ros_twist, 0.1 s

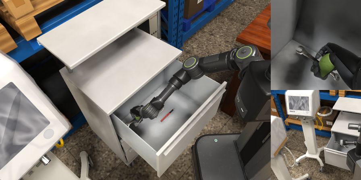R 582 -156 555, 11 9 -99, 57 -82 -1, 4, tips 18 35 97, 22 60 96, 6 50 64, -12 47 58, -26 44 53. Camera 466 488 1638, 9 -62 -78, -99 -1 -10

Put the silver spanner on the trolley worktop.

twist: {linear: {x: -0.118, y: 0.040, z: 0.208}, angular: {x: -0.13, y: 0.22, z: 0.30}}
gripper: {position: 0.000}
thumb: {thumb_x: 0.010, thumb_y: 0.000, thumb_z: 0.000}
index: {index_x: 0.008, index_y: -0.014, index_z: 0.002}
middle: {middle_x: 0.000, middle_y: 0.000, middle_z: 0.000}
ring: {ring_x: 0.000, ring_y: 0.000, ring_z: 0.000}
little: {little_x: 0.000, little_y: 0.000, little_z: 0.000}
